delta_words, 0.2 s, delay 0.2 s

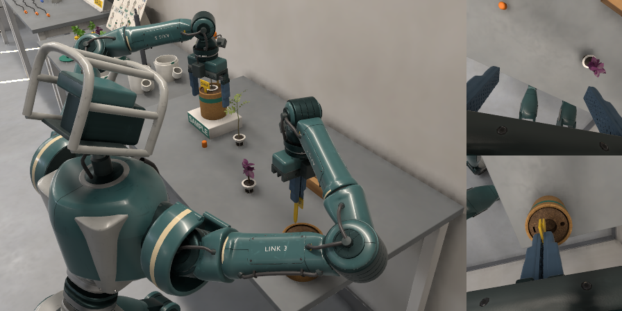R 106 666 800, -3 100 -1, 87 3 50, 2. L -99 611 1191, 0 100 0, 74 0 -67, 110. Base. Camera 1675, -3 57 82, 100 5 0

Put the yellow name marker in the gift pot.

R left 12 down 18 near 37 tipnear 1 close 2 L right 0 B500500500
